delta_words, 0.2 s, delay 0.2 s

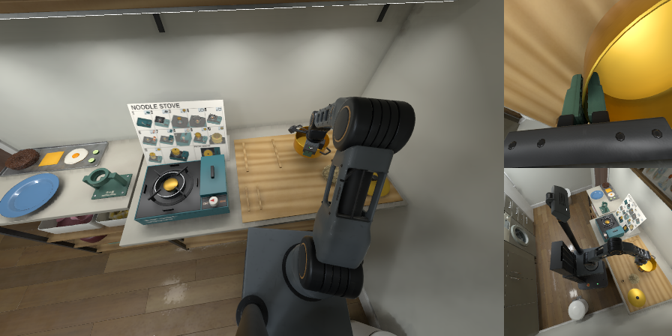R 260 604 504, 2 100 3, 39 -3 92, 5. Base. Camera 715, 0 82 57, 100 0 0

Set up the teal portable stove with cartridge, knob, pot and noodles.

R left 111 up 22 near 44 ccw 15 close 5
